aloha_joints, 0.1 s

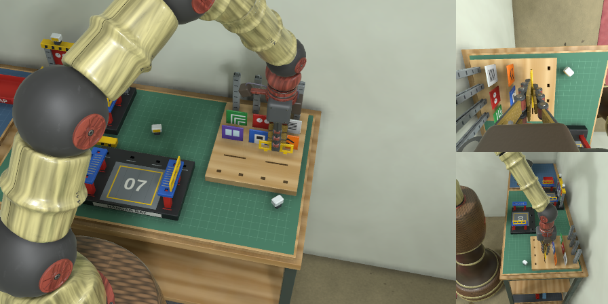R joints 31 29 29 84 2 35 58, 583 -320 113, 4 -1 -100, -100 2 -4, 2. Torso joints 289. Base. Camera -283 -338 1094, 64 10 -76, 16 -99 1
[0.545, 0.511, 0.498, 1.465, 0.040, 0.617, 1.015, 0.02, 0.289, 0.000, 0.000, 0.000]

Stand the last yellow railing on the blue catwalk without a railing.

[0.516, 0.404, 0.486, 1.534, 0.039, 0.669, 0.950, 0.00, 0.289, 0.000, 0.000, 0.000]
